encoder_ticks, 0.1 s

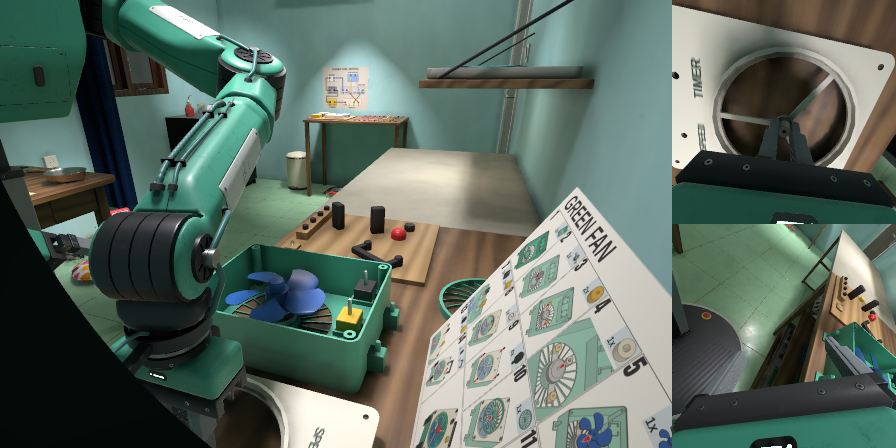R joints -21 6 -17 126 -126 91 -121, 268 -4 863, -13 81 -57, 60 52 61, 110. L joints 68 -1 -99 61 74 -72 -13, 604 -91 810, 0 -1 -100, -98 -19 0, 15. Torso joints 727. Base. Camera 864 -255 1153, -46 81 -37, 87 49 -1
1814,2114,1852,3483,611,3088,673,110,2824,2038,923,2741,2894,1228,1896,15,727,0,0,2048

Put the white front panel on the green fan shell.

1813,2114,1852,3482,611,3088,672,110,2872,2067,936,2815,2918,1188,1926,0,728,0,0,2048
